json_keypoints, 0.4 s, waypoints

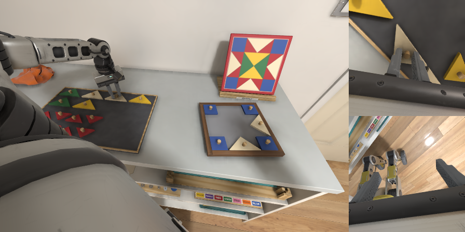R 274 -296 1059, 0 0 -100, 0 -100 0, 110. L 337 590 832, 0 0 -100, -95 30 0, 21. Base. Head 39 47. Camera 102 50 1253, 53 43 -74, 63 -78 0
{"right": {"points": [273.7, -296.4, 1179.0, 273.8, -231.5, 1059.0, 273.6, -361.5, 1059.1]}, "left": {"points": [337.1, 589.5, 952.1, 317.7, 596.2, 832.2, 356.6, 584.0, 832.1]}, "base": [0.0, 0.0, 0.000], "head": [0.681, 0.828]}

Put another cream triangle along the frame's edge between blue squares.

{"right": {"points": [273.8, -296.2, 1179.1, 274.0, -231.3, 1059.1, 273.8, -361.3, 1059.1]}, "left": {"points": [338.6, 588.1, 963.3, 328.7, 591.6, 843.4, 348.3, 585.6, 843.3]}, "base": [-0.2, 0.0, 0.000], "head": [0.680, 0.828]}
